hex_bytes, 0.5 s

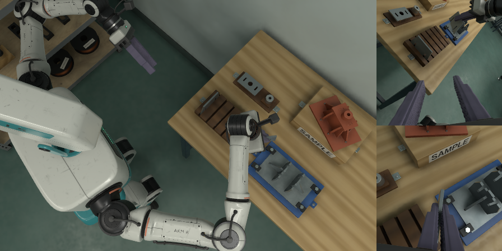R 272 1020 238, 49 87 6, 12 0 -99, 5. L -130 930 474, 61 60 -52, 2 -66 -75, 53. Base. Camera 1155, 0 96 27, 100 0 0

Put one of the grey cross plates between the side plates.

A64A9D82C5BD7F8C01FFF800800800800800800962800800800
